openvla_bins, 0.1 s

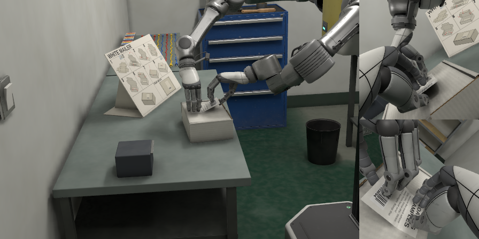R 60 -51 1850, 6 94 35, 10 34 -94, 23, tips 15 31 134, 25 70 135, 6 70 135, -11 71 132. L 139 -77 1855, -43 83 36, 90 43 9, 16, tips 16 -33 134, 25 -66 135, 7 -65 135, -11 -66 131. Base. Camera 1580, -6 -93 -35

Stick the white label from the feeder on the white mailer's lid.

128 128 128 128 128 128 58 128 128 128 128 128 128 128 128 128 128 128 128 129 128 128 128 128 128 37 128 126 128 128 128 128 128 128 128 128 128 128 128 128 128
